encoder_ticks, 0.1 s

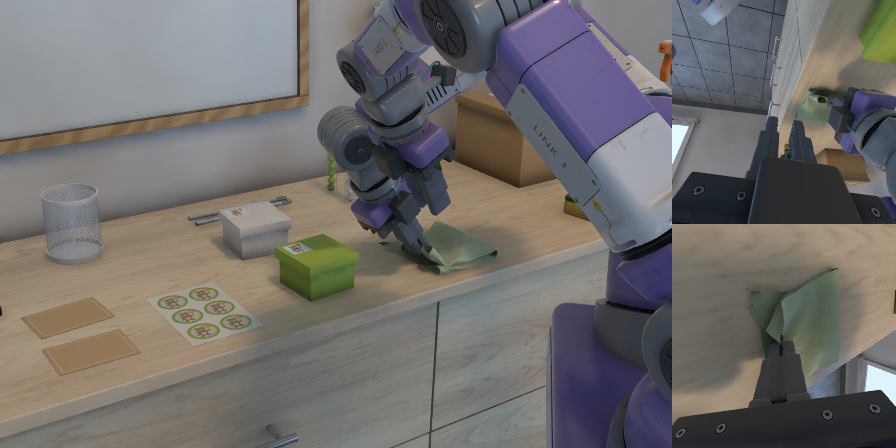R joints 59 48 50 106 -82 91 -107, 341 -436 30, -38 -43 -82, -54 -62 57, 2. L joints -39 52 14 85 5 50 94, 307 -279 161, -27 -42 -87, 74 -66 9, 16. Torso joints 226. Camera 208 827 581, 18 -91 -38, -98 -20 1
2720,2589,2616,3252,1117,3082,830,2,1607,2645,2212,3017,2108,2614,3120,16,226

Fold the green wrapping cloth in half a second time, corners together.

2712,2598,2612,3247,1115,3081,835,16,1607,2645,2212,3017,2109,2614,3121,16,226
